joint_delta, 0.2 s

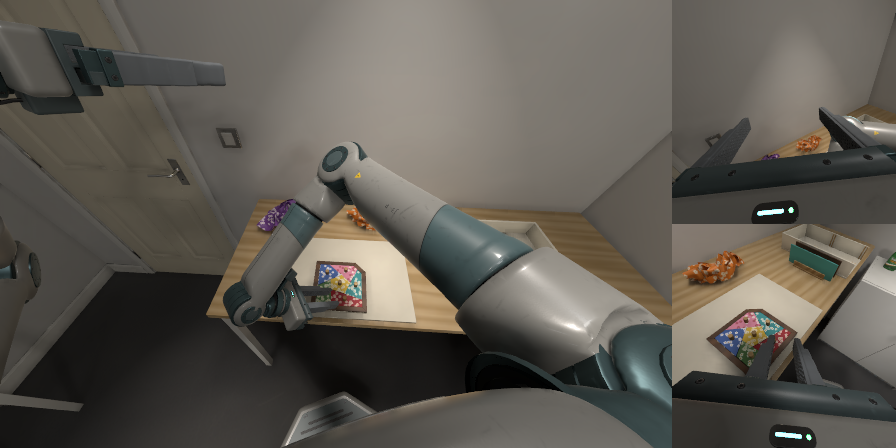R joints 86 -7 -126 108 89 -104 18, 414 -91 1019, 14 -74 -66, -98 -18 -1, 34. L joints 73 28 -18 135 -114 91 37, 551 78 1558, 67 -70 -24, -72 -69 2, 128. Torso joints 912. Camera 133 -21 1637, 66 -20 -73, -29 -96 0

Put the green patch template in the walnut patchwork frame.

R520480496542543516549500 L501500499499500500500500 T499
